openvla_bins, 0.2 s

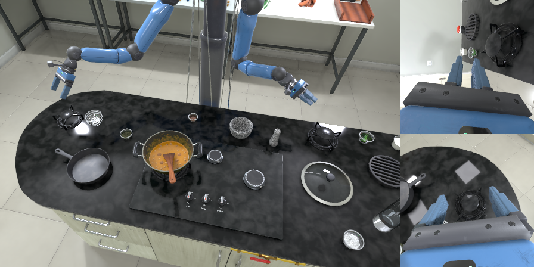R -753 -220 1372, -49 85 21, -74 -53 42, 88. L 582 -168 1341, 76 65 -8, -29 44 85, 22. Base. Camera 1959, 1 -64 -77

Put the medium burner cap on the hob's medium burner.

128 137 139 128 128 128 239 128 137 139 128 128 128 60 128 128 128
